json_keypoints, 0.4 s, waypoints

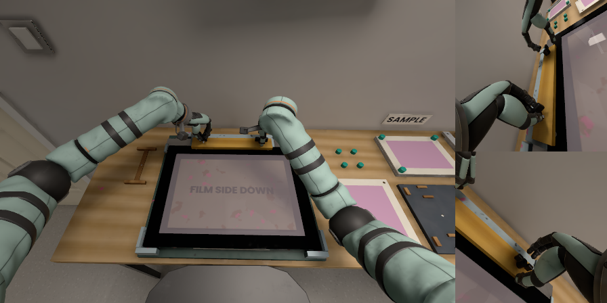R 547 -111 191, 0 0 -100, 100 -8 0, 41, tips 12 12 105, 18 67 105, 3 66 106. L 555 83 183, 0 0 -100, -66 75 0, 8, tips 13 -28 104, 18 -48 105, 3 -50 105. Base. Head 0 48. Camera 106 1 677, 62 0 -79, 0 -100 0
{"right": {"points": [546.9, -111.0, 311.1, 516.3, -108.7, 191.1, 577.3, -113.8, 191.0], "thumb": [12.5, 12.4, 104.9], "index": [18.1, 66.6, 105.4], "middle": [3.3, 65.9, 105.9]}, "left": {"points": [555.2, 83.4, 303.3, 546.1, 93.7, 183.2, 564.6, 72.4, 183.3], "thumb": [13.2, -28.3, 104.2], "index": [18.2, -47.8, 105.1], "middle": [2.8, -50.4, 105.4]}, "base": [0.0, 0.0, 0.000], "head": [0.001, 0.839]}

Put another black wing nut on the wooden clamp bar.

{"right": {"points": [546.3, -111.6, 302.4, 515.4, -109.5, 182.4, 576.9, -114.5, 182.4], "thumb": [12.6, 12.1, 104.9], "index": [18.1, 66.8, 105.4], "middle": [3.3, 65.3, 105.9]}, "left": {"points": [555.4, 83.4, 297.9, 548.9, 90.6, 177.9, 562.1, 75.5, 177.9], "thumb": [14.1, -41.6, 99.4], "index": [17.3, -40.7, 102.5], "middle": [3.5, -44.4, 103.1]}, "base": [0.1, 0.1, 0.000], "head": [0.000, 0.839]}
